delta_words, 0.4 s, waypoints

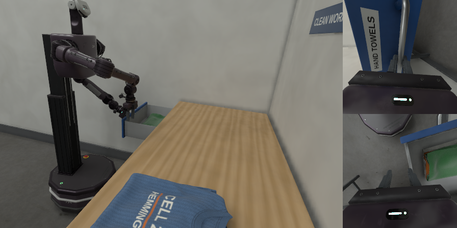R -254 575 1376, 0 100 0, 45 1 89, 44. L -285 700 1681, 87 42 -25, -40 91 12, 14. Base. Camera 1372, 2 36 93, 100 -7 0

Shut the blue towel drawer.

R right 0 tipaway 0 L right 7 down 1 near 2 tipaway 0 close 5 B500500500
